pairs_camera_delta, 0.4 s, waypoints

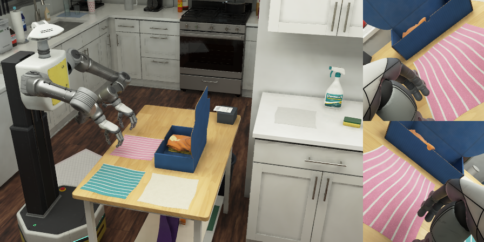R -380 124 2367, 0 90 44, 97 11 -21, 40, tips 14 23 134, 25 79 136, 6 78 135, -11 79 131. L -332 35 2542, 0 89 45, -97 -11 21, 39, tips 14 -23 134, 25 -78 135, 7 -78 135, -11 -79 132. Base. Camera 1245, 0 -89 -45

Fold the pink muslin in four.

R: position x=+0 y=+48 z=+24 rotation rx=+0.1 ry=+0.0 rz=-0.1 grip=+1 thumb thumb_x=+0 thumb_y=+0 thumb_z=+0 index index_x=+0 index_y=-1 index_z=+0 middle middle_x=+0 middle_y=+0 middle_z=+0 | L: position x=+1 y=+49 z=+24 rotation rx=-0.1 ry=+0.0 rz=+0.0 grip=+1 thumb thumb_x=+0 thumb_y=+0 thumb_z=+0 index index_x=+0 index_y=+1 index_z=+0 middle middle_x=+0 middle_y=+0 middle_z=+0 ring ring_x=+0 ring_y=+0 ring_z=+0 | base forward=+0 left=+0 turn_left=+0.0
